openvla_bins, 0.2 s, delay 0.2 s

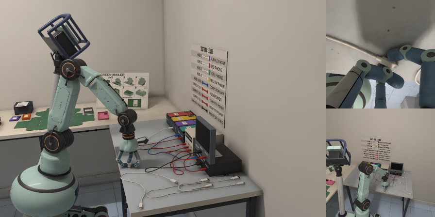R -163 283 1485, 2 95 30, -11 30 -95, 32, tips 0 28 102, 19 11 133, -19 11 132. Base. Camera 710, -2 -95 -30

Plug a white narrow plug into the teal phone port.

128 128 128 128 128 128 37 128 128 128 121 124 128 135 124 128 128 128 128
